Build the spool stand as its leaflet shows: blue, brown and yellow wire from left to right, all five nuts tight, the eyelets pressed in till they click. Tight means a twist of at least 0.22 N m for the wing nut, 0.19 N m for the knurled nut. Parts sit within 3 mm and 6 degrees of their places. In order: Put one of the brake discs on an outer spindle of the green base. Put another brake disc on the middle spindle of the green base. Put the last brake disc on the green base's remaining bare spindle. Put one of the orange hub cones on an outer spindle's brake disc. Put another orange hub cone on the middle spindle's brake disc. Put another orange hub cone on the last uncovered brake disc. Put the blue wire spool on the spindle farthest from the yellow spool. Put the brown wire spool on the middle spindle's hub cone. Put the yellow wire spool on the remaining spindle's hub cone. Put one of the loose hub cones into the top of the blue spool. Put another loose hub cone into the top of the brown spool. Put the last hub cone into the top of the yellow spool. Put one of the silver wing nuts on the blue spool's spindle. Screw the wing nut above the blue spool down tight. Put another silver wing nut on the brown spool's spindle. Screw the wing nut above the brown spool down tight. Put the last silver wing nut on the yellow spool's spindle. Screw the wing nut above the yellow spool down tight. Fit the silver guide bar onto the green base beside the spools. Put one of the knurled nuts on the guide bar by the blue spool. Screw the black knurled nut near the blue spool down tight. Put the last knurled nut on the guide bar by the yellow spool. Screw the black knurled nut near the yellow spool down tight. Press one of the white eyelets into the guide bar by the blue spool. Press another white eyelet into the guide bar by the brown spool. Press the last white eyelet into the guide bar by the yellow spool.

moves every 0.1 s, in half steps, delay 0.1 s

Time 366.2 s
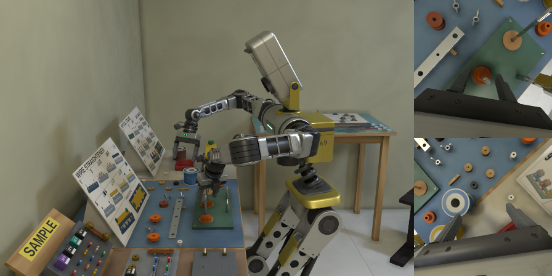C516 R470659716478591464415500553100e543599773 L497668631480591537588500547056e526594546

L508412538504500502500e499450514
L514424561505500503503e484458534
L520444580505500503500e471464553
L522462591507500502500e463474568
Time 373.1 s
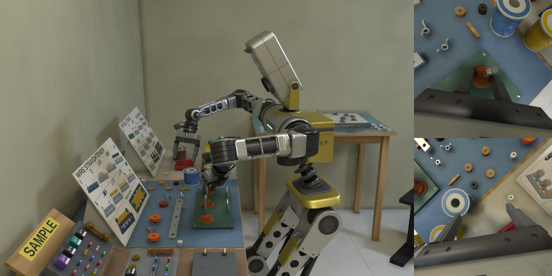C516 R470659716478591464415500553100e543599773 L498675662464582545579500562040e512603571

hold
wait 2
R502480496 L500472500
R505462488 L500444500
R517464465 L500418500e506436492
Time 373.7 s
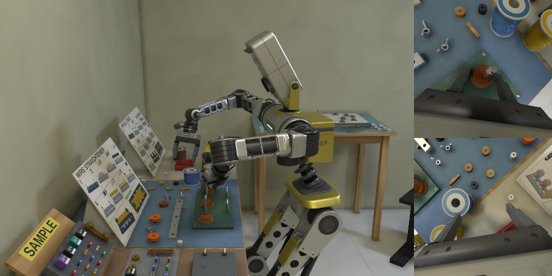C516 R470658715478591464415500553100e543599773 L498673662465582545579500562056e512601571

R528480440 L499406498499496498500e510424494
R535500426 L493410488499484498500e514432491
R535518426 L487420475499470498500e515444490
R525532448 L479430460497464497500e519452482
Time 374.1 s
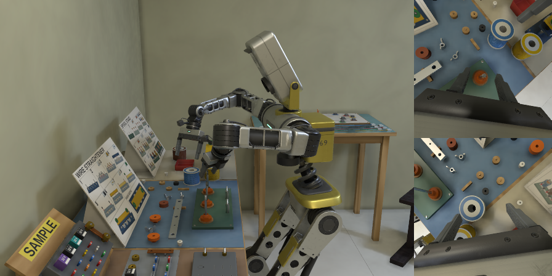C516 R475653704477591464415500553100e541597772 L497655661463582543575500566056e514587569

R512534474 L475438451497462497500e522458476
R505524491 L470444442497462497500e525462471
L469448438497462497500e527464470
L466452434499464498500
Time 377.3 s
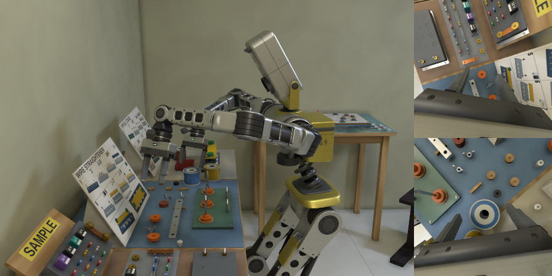C516 R479659697477591464415500553100e537597771 L453624563478591464415500553059e529575550

R500536500
R501536502
R501530502
R502522499
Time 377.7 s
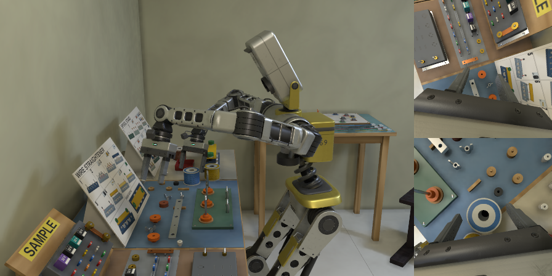C516 R479666697478591464415500553100e536598770 L453624563478591464415500553059e529575549

hold
R500504500
hold
R500500500500502500465
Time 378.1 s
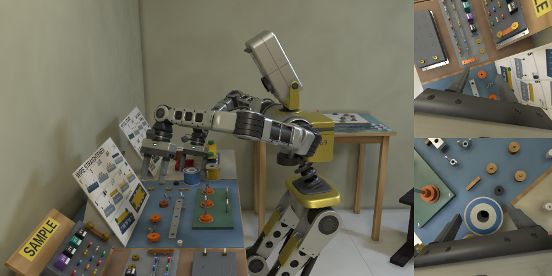C516 R479669697477591464415500553100e535599770 L453624563478591464415500553059e529575549

hold
hold
hold
hold
hold
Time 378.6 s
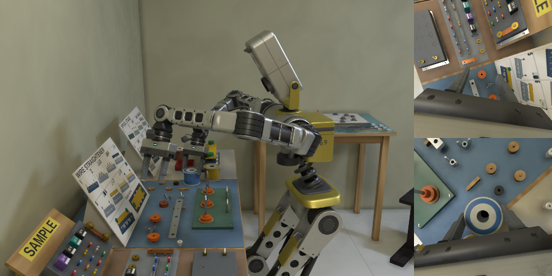C516 R479669697477591464415500553075e535599770 L453624563478591464415500553059e529575549

R502470499
R501440494
R502416480
R506408466
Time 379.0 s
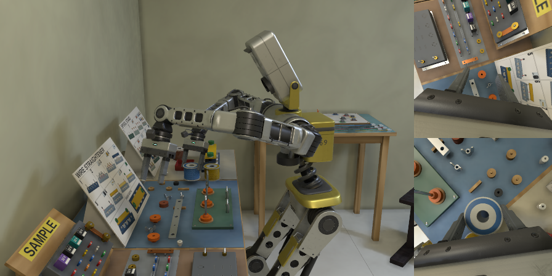C516 R479661696477591464416500553075e536598770 L453624563478591464415500553059e529575550

R508412447
R510424431e457454468
R513438419e448454460
R515448412e445456452
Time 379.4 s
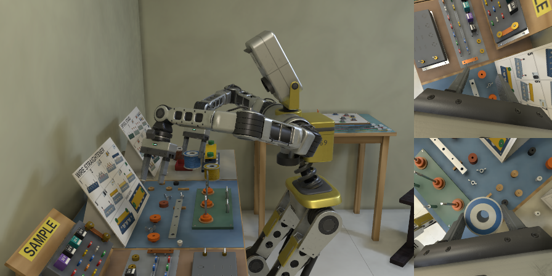C516 R481644684477591465415500553075e531591767 L453624563478591464415500553059e529575550

R516458406e440458441
R514464405e442454431
R514472402e444456424
R516478401e448464419
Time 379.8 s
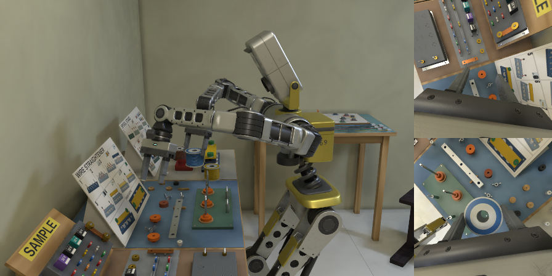C516 R484635663477591465416500554075e518581754 L453624563478591464415500553059e529575550

R518484399500498500500e453466412
R518486399e459468407
R516490398e465474405
R516494398e470480402
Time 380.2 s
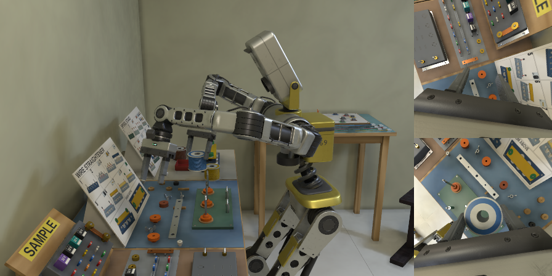C516 R488632641478591465415500553075e508573735 L453624563478591464415500553059e529575550

R516498398e476484400
R518500399e483490399
R518504399e489496400
R516508401e495502400
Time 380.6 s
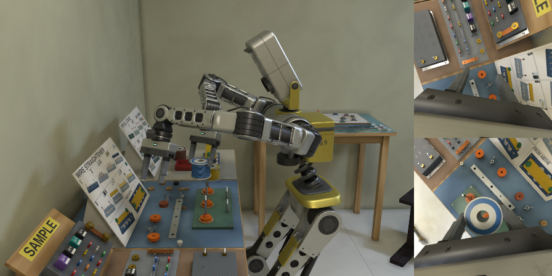C516 R491632622478591465415500553075e502570712 L453624563478591464415500553059e529575550

R514512405e500508406
R513518416e505512415
R509522443
R503524472
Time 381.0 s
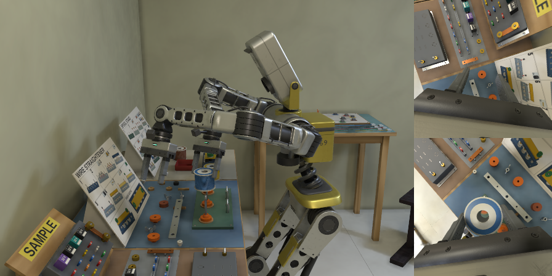C516 R495636600478591465415500553075e502571692 L453624563478591464415500553059e529575550

R498514491
R499504498
hold
hold
R500514500
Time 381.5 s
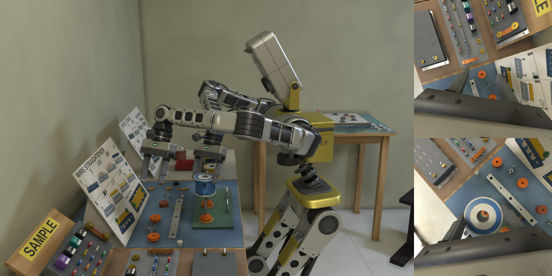C516 R495638597478591464415500553075e502573687 L453624563478591464415500553059e529575550

R500530500
R500550500
R500564503
R501570502
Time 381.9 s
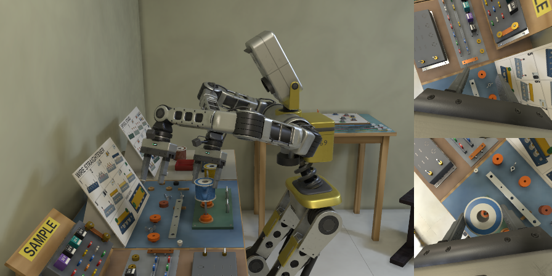C516 R495643597478591464415500553075e502576686 L453624563478591464415500553059e529575550

R500564500
R500548500
R501532502
R501522502
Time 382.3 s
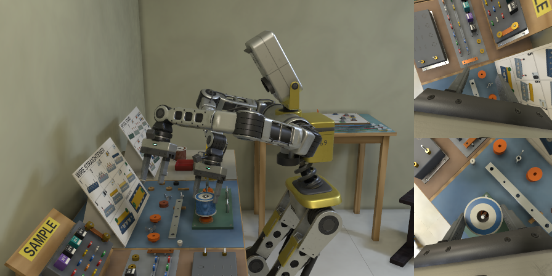C516 R495659597478591464415500553075e500583684 L453624563478591464415500553059e529575550

R500518500
R500510500
hold
hold
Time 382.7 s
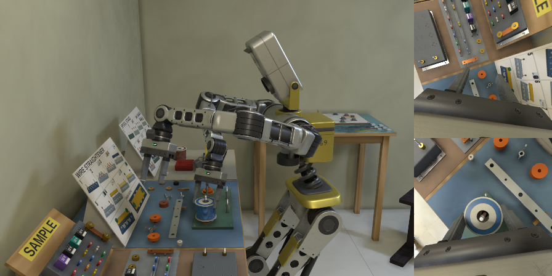C516 R495663597478591464415500553075e500585683 L453624563478591464415500553059e529575550

R500498500
R500500500499500498519
hold
R500500500500500500500
R500500500
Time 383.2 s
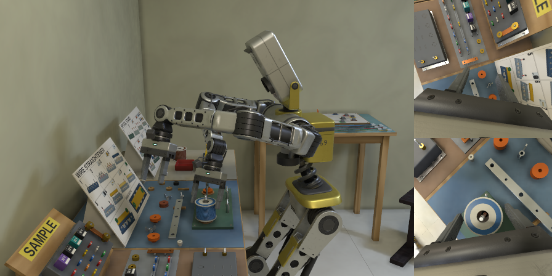C516 R495663597478591464415500553094e499585684 L453624563478591464415500553059e529575550

hold
hold
R499474506
R497448515e504464523
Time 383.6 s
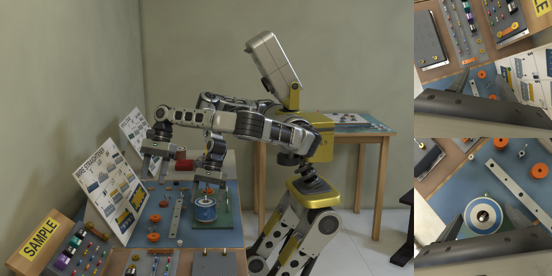C516 R495662598478591464415500553094e499585683 L453624563478591464415500553059e529575550

R492440543500502500500
R487450571
R480462592500504500500
R480472600
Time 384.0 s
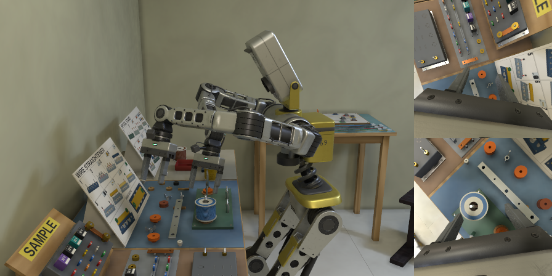C516 R493651609477591464416500554094e500578694 L453624563478591464415500553059e529575549

R481480605
R481486605502502499503e516490607
R479492606502504499500e523494603
R479494606502504499500e530502605
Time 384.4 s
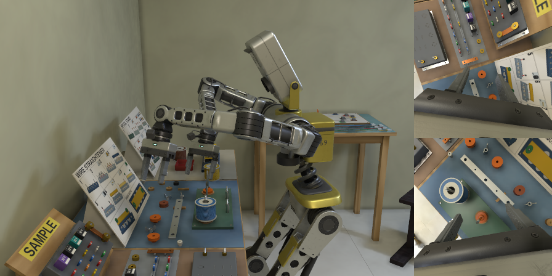C516 R489646631477590464417500555097e501574717 L453624563478591464415500553059e529575549

R479496606500504500500e536510603
R480498608e545512601
R479498606502502499500e551520598
R479500606502504499500e556528592
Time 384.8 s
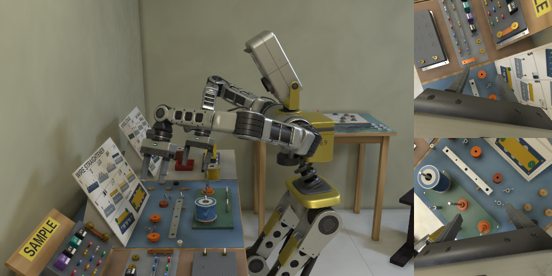C516 R484645654476590465418500557097e509576739 L453624563478591464415500553059e529575549

R479502606e561530585
R479502606500502500500e567534580
R479504606502504499500e566534567
R479504606
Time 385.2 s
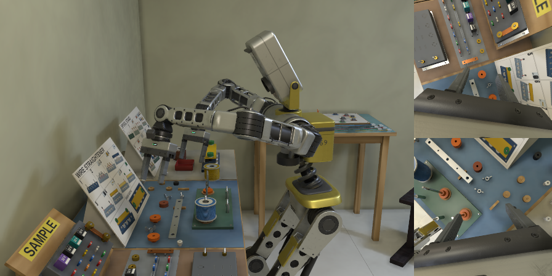C516 R480646677475590465419501559097e523583758 L453624563478591464415500553059e529575549

R479504606501502502500
R479506606500504500503
R479508606
R479508606
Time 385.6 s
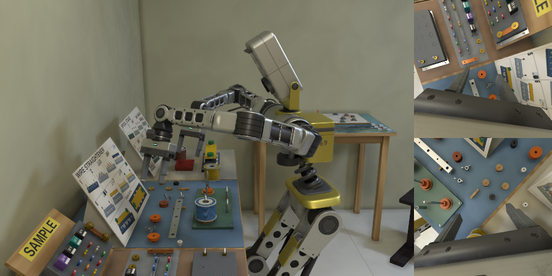C516 R475647700475590466421501561100e537592770 L453624563478591464415500553059e529576550

R479508606501502502500
R481508605503504500500
R481510605502504499500
R478510605500504500500
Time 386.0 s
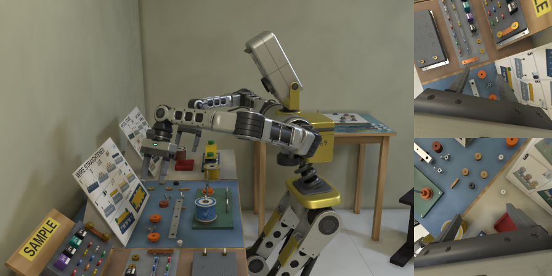C516 R471648720474591467422500562100e548599775 L453624563478591464415500553059e529576550

R478512605
R479512606503502500500
R479512606503504500500
R481512605500504500500
